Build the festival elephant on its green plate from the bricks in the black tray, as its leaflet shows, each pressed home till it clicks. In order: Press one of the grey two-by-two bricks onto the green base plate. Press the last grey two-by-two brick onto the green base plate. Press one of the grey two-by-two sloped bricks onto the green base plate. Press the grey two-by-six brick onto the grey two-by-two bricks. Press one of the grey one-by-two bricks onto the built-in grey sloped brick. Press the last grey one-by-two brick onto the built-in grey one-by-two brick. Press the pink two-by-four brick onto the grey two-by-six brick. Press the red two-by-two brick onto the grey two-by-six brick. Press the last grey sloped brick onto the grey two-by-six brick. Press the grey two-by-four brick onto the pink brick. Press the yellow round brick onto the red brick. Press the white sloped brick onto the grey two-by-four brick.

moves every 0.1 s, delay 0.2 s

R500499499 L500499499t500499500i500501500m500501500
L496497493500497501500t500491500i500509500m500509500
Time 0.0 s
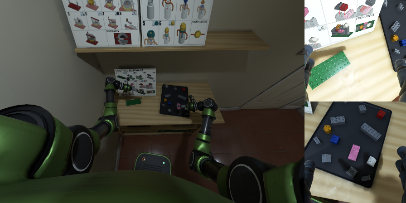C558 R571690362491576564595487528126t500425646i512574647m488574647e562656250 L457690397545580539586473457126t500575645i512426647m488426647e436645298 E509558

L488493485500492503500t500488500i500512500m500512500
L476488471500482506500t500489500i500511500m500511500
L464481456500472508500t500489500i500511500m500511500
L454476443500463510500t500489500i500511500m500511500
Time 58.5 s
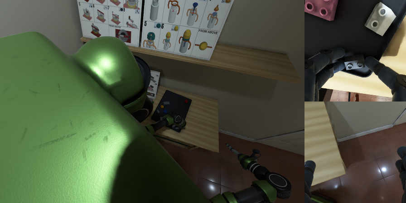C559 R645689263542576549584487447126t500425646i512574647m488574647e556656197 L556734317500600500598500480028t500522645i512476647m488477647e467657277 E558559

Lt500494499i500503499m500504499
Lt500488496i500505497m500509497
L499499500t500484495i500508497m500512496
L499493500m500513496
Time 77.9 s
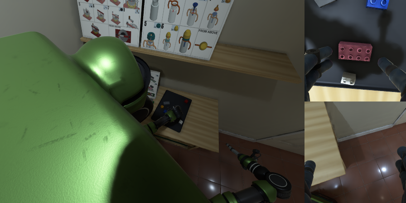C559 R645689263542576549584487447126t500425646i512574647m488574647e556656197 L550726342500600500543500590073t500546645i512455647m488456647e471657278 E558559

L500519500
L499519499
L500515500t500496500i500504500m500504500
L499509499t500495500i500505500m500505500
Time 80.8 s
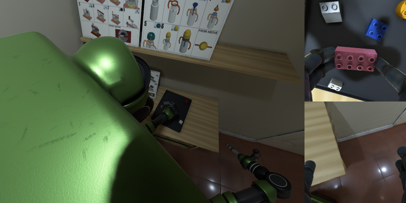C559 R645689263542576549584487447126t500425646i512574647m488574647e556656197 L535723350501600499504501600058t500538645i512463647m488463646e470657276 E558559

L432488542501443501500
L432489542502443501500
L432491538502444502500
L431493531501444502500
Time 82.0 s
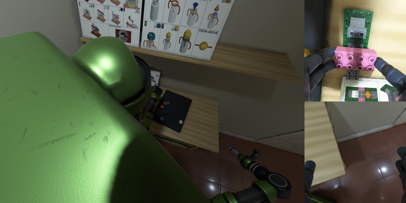C559 R645689263543576549584487447126t500425646i512574647m488574647e556656197 L489717372500600500405500532058t500538645i512463647m488463646e480658284 E558559

L500505500
L501509500500501500500
L501513500
L500513499
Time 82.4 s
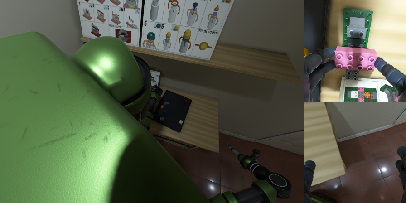C559 R645689263543576549584487447126t500425646i512574647m488574647e556656197 L489718372500600500405500531058t500538645i512463647m488463646e480658285 E558559

L499511499
L499509499
L499509499
L500511499
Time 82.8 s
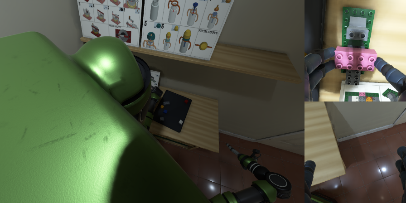C559 R645689263543576549584487447126t500425646i512574647m488574647e556656197 L490722372500600500405500532058t500538645i512463647m488463646e480658285 E558559

L500511499
L499512499
L499510499
Lt500484497i500512498m500513498
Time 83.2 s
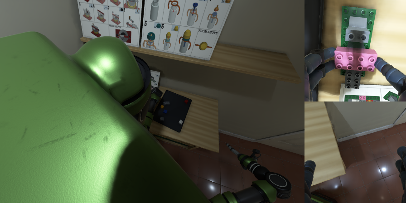C559 R645689263543576549584488447126t500425646i512574647m488574647e556656198 L490724373500600500405500532058t500538645i512463646m488463646e480658286 E558559

hold
L499509499
Lt500483497i500513499
Lt500482497m500514499
L499506499i500514499
L500502499500500500500
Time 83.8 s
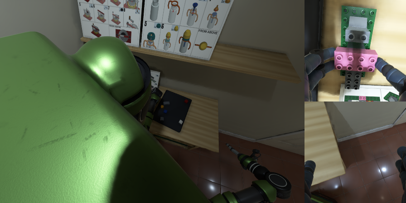C559 R645689264542576549584488447126t500425646i512574647m488574647e556656198 L490725373500600501405500532058t500538644i512463646m488463646e480658286 E558559

L500500499t500491499i500507499m500507499
L500500499t500501500i500501500m500501500
Lt500501500i500498500m500499500
Lt500502500i500497500m500497500
Lt500503500i500496500m500496500
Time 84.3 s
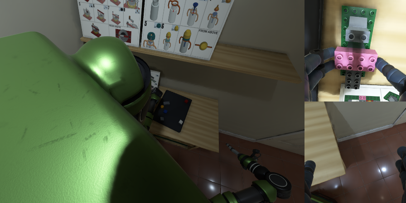C559 R645689263543576549584487447126t500425646i512574647m488574647e556656197 L490724373500600501405500532060t500540644i512462646m488462646e480658285 E558559

hold
Li500498500
hold
L499496500t500503500i500497500m500497500
L499491500t500503501
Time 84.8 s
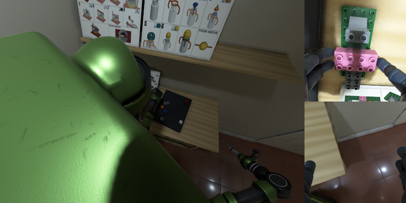C559 R645689263543576549584487447126t500425646i512574647m488574647e556656197 L490725372500600501405500532067t500543644i512458646m488458646e480658285 E558559

L503483500500503500500
L511474501500507500500i500499501
L527472503500516501500
L547476507500527502500
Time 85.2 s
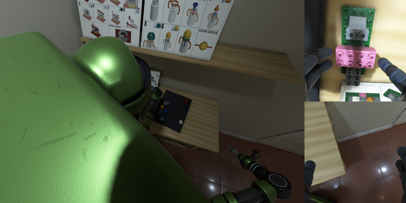C559 R645689263543576549584487447126t500425646i512574647m488574647e556656197 L490721373500600501406499533072t500546645i512456646m488456646e480658285 E558559

L565485509500537502500t500491500i500509500m500509500
L576494511499544501500t500488500i500512500m500512501
L581502511498547500500t500488500i500512500m500512501
L582508511497548498500t500497500i500502500m500502500
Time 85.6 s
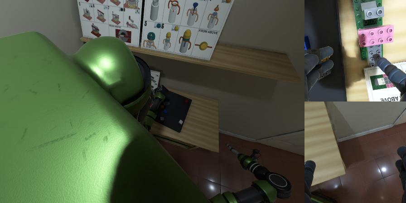C559 R645689263543576549584487447126t500425646i512574647m488574647e556656197 L505715375498600501420498560066t500542646i512459647m488459646e481658287 E558559

L583511512497548497500t500488497i500509498m500509498
L583511512498547496500t500498500i500502500m500502500
L584510512498547496500t500487497i500511498m500511498
L584508512499547497500t500501502i500501501m500501501
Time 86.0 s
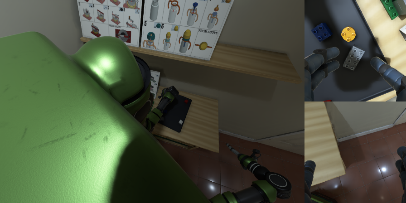C559 R645689263543576549584487447126t500425646i512574647m488574647e556656197 L531717379498600498460501592045t500531644i512469646m488469646e486657293 E558559

L584507512499547497500t500493499i500505499m500505499
L584508512500546498500t500505502i500498501m500497501
L583510511501545498500
L581513510502544498500
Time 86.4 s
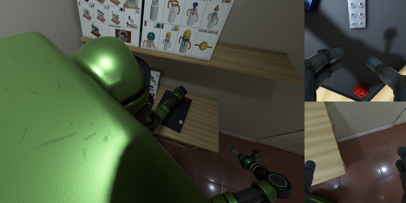C559 R645689263543576549584487447126t500425646i512574647m488574647e556656197 L558720383499600497511504599035t500526645i512473646m488474646e497654303 E558559

L572513508502538498500t500502500
L556511506503530497500i500499500
L537507504502520497500
L519504502
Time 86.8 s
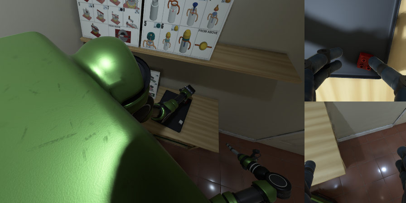C560 R645689263543576549584487447126t500425646i512574647m488574647e555656196 L585725387498600499558502582042t500530646i512472647m488471647e514645316 E558559

hold
hold
hold
hold
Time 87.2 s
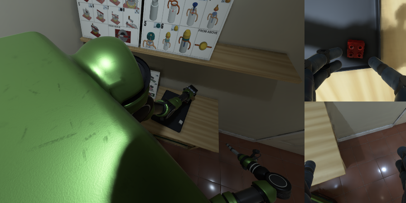C560 R645689263543576549584487447126t500425646i512574647m488574647e555656196 L590726387500600500565500576042t500530645i512471647m488471647e518642319 E558559

L499503500
L499508500
L499515499
L499518499
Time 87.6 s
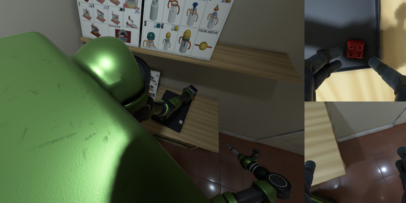C560 R645689263543576549584487447126t500425646i512574647m488574647e555656197 L590727387500600500565500576042t500530645i512471647m488471647e518642319 E558559

L499518499
L499514499t500496500i500504500m500504500
L499508499t500490500i500505500m500505500
Lt500495500i500505500
